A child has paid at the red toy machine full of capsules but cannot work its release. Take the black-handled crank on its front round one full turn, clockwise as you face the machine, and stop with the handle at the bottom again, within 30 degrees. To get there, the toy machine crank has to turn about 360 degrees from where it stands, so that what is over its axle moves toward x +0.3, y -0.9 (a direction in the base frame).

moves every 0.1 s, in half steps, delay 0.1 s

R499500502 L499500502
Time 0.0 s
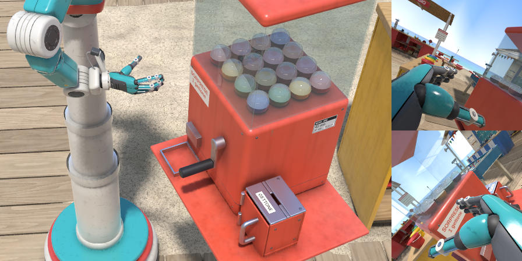C545 R489731531577488563564507424064t510492581i514569582m503570583r492570580l481569568e435691506 L489730618550502413415523452064t510508581i514431582m503430583r492430580l481431568e414709646

R499504502 L499504502
R499516502e491518504 L499516502e504514514
R501532503e488534505 L501532503e508530523
R501544503e487546507 L501546503e509540521
R499554502e487554511 L499556502e513544514
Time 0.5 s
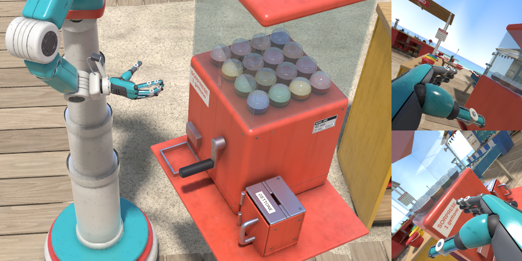C545 R489736531577488563564508424064t510492581i514569582m503570583r492570580l481569568e434695507 L489735618550502413415523452064t510508581i514431582m503430583r492430580l481431568e415712649

R499552502e489552512 L499554502e511542513
R500544500e492544507 L500544500e507540511
R500540500e493542505 L500540500e504538509
R499540502e494542503 L499540502e504538509
R499540502e494542503 L499538502e505538512
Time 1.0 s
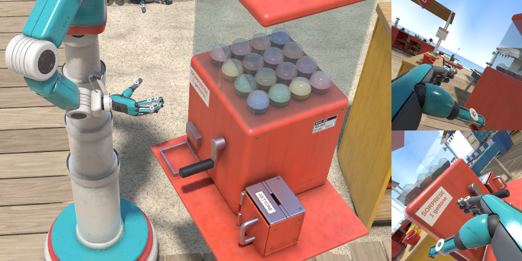C545 R489749531577488563564508424064t510492581i514569582m503570583r492570580l481569568e431708509 L489748618550502413415523452064t510508581i514431582m503430583r492430580l481431568e417723652

R499538502e491540504 L499536502e505538512
R499528502e487534502 L500530500e502534513
R502514501e489520503 L500516500e504520514
Re494508503
R499500502 L499500502
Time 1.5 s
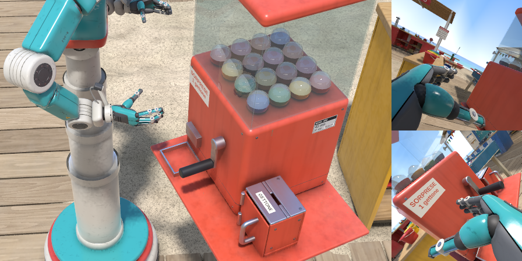C545 R489756531577488563564508424064t510492581i514569582m503570583r492570580l481569568e428717510 L489755618550502413415523452064t510508581i514431582m503430583r492430580l481431568e418731655

hold
hold
R501506487496498507500t500503501i500497501m500496500r500497500l500498501
R502514471491496516500t500512501i500488501m500488500r500488500l500491504
R505520459487494523500m500488500r500488500
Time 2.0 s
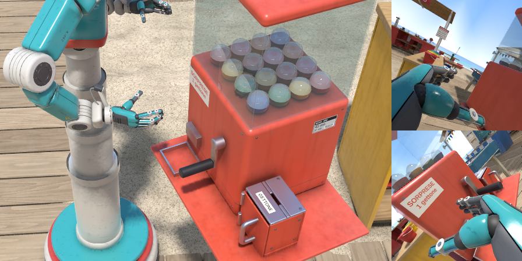C545 R489757530576492564565508424064t510494582i514568583m503568583r492568580l482567568e428716510 L489755618550502413415523452064t510508581i514431582m503430583r492430580l481431568e418731655

R507524451484494528500t500509500i500491500m500493500r500493500l500496502
R507528447482492531500t500513500i500496500m500498500r500497500l500497501
R506530444482492531500t500502500i500498500m500497500r500497500l500496501
R509530443482492531500t501517497i500492499m500494499
R509530443481492533500t500497499i500500499m500498500
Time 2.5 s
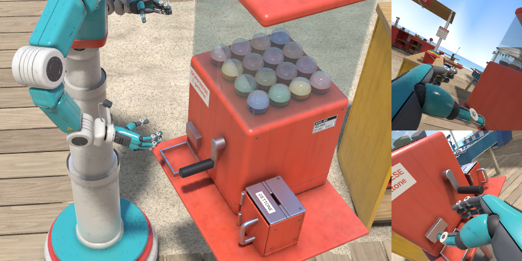C545 R490765516570521568567515427037t510509583i514556583m503557583r492557580l481558572e435709504 L489755618550502413415523452064t510508581i514431582m503430583r492430580l481431568e418731655

R511530444481492533500
R513532445481492533500
R516532447481492533500
R518532448482492531500
R521528455483494530500
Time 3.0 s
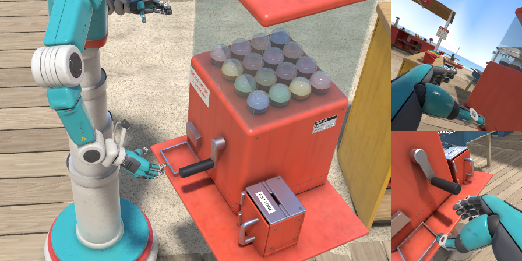C545 R494774501553551567567523429039t510507582i514556582m503556583r492556580l481557572e445705500 L489755618550502413415523452064t510508581i514431582m503430583r492430580l481431568e418731655

R524526461484494528500
R528518475486494524500
R529510489489496519500
R517504498
hold
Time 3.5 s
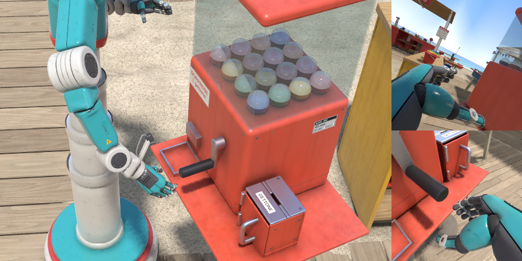C545 R500780493537569562564529429039t510507582i514556582m503556583r492556580l481557572e453706500 L489755618550502413415523452064t510508581i514431582m503430583r492430580l481431568e418731655

hold
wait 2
R498498503
R497498505
hold
hold
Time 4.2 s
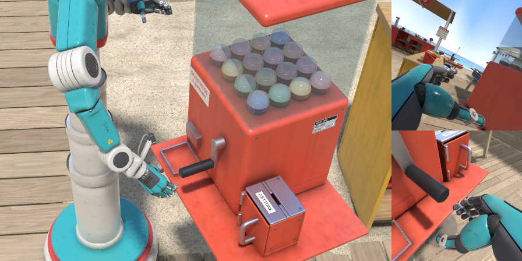C545 R500780493537569562564529429039t510507582i514556582m503556583r492556580l481557572e453707500 L489755618550502413415523452064t510508581i514431582m503430583r492430580l481431568e418731655

hold
R522496515t500501500i500498500m500498500r500499500l500499500
R546496528t500506500i500495500m500495500r500495500l500496500
R554496531498498499500i500495500m500495500l500496500
R548498525i500495500m500495500r500495500l500496500
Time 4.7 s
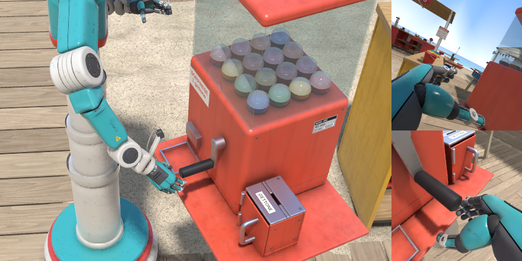C545 R507780497537569562564529429034t510509582i514553582m503553583r492553580l481554572e454707500 L489755618550502413415523452064t510508581i514431582m503430583r492430580l481431568e418731655

R537498521500500500500t500504500i500495500m500495500r500495500l500496500
R526498515t500504500m500495500r500495500l500496500
R516500512i500496500m500495500r500495500l500496500
R510500510t500503500i500496500m500495500r500495500l500495500
R505500507t500503500i500496500m500495500r500495500l500495500
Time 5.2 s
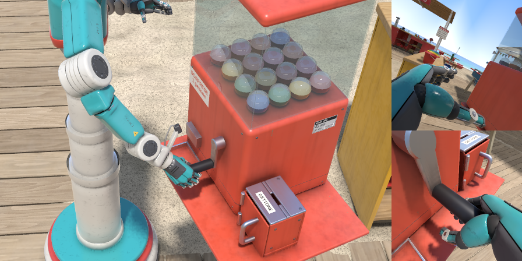C545 R515780501537569562565529429021t510515582i514546582m503546583r492546580l481548572e458710501 L489755618550502413415523452064t510508581i514431582m503430583r492430580l481431568e418731655

Rt500503500i500496500m500495500r500495500l501495500
R499500506t500504500i500496500m500495500r500495500l501494500
R499500506t500504500i500501500m500495500r500495500l500494500
Rt500504500m500494500r500494500l500494500
Rt500504500m500494500r500494500l500494500
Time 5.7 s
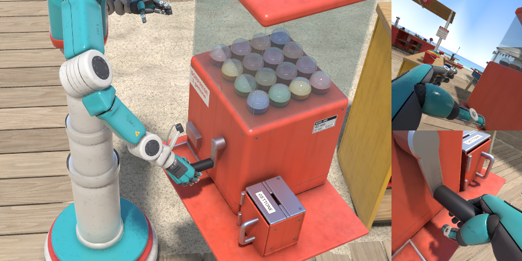C545 R515780501537569562565529429011t510520582i514543583m503538583r492538581l482540572e458710502 L489756618550502413415523452064t510508581i514431582m503430583r492430580l481431568e418731656

Rt500504500m500495499r500495500l500495500
R494498510t500504500
R489496524t500504500m500498500
R480492539t500504500
R477484549t500504500
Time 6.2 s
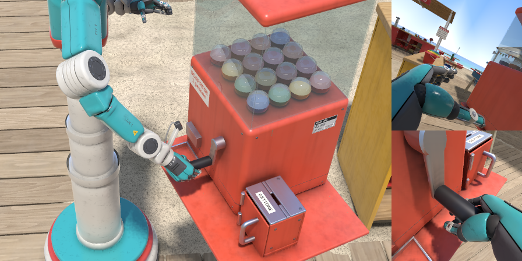C545 R514780504537569562565529430003t510526582i514544583m503532583r492533581l482534572e457711502 L489755618550502413415523452064t510508581i514431582m503430583r492430580l481431568e418731656

R476470551t500504499i500499500m500499499
R476454546t501510496i500494499m500497498
R481444538t502518491i500490497m501494497
R487436527t503521488i500488496m501493497
R492432514t501515491m500495497
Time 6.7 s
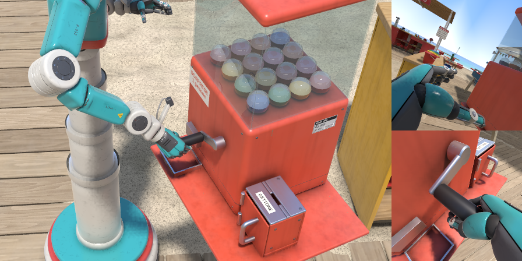C545 R509770514537569563565529430000t512535579i514540582m503529582r492533581l482534572e442710502 L489755617550502413415523452064t510508581i514431582m503430583r492430580l481431568e418731656

R499430502t501512493i499489496l500499500e473474499
R506432490t500510494r500499500e475490504
R511436476i499488495m500498499e482494504
R516444463e496494500
R522454453e507504499
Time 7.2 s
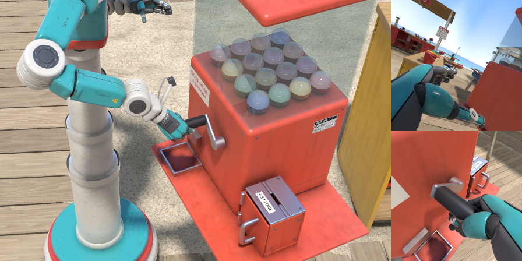C545 R511754511537569563565530430000t511536578i513541582m503526580r492532581l481533572e437705502 L489755618550502413415523452064t510508581i514431582m503430583r492430580l481431568e418731656

R524470445e516516500
R527484440e526520499
R527498437i500489496e535524499
R526514439e542522499
R523530447
